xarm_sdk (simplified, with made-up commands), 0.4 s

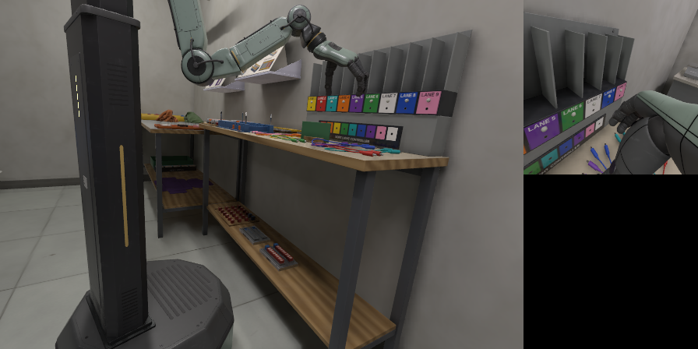R 507 -371 1038, 45 3 -89, 17 -98 6, 92, tips 19 0 150, 27 113 150, 5 109 150, -16 112 145. Base. Camera -310 -827 934, 69 69 -23, 72 -69 7
arm.set_servo_cartesian([506.6, -370.5, 1038.3, 176.4, -26.5, 11.4])
arm.set_gripper_position(675)
arm.move_thumb(19.4, 0.3, 150.1)
arm.move_index(27.2, 112.6, 149.9)
arm.move_middle(4.9, 109.3, 149.9)
arm.move_ring(-16.2, 112.2, 145.5)
base.move(0.0, 0.0, 0.0)

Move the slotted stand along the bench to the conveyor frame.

arm.set_servo_cartesian([501.6, -351.9, 1026.2, 173.8, -21.8, 28.7])
arm.set_gripper_position(486)
arm.move_thumb(19.4, 11.5, 148.9)
arm.move_index(27.2, 97.1, 149.7)
arm.move_middle(4.9, 91.1, 149.9)
arm.move_ring(-16.2, 94.8, 145.5)
base.move(-0.2, 0.0, 0.0)
